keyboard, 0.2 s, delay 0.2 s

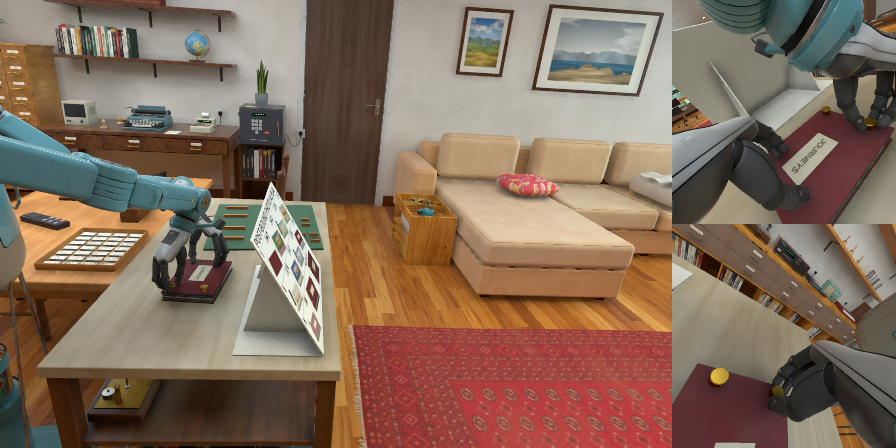R -382 546 944, 0 100 0, -45 0 -89, 13, tips 15 32 125, 24 61 125, 7 59 125. L -339 547 1080, -4 94 -34, -95 7 30, 55, tips 18 -13 124, 21 -83 125, 5 -83 125. Base. Camera 1388, 2 36 93, 100 -6 0

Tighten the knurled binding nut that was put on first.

R> d1 e23 x13 index 0 -1 0 L> z4
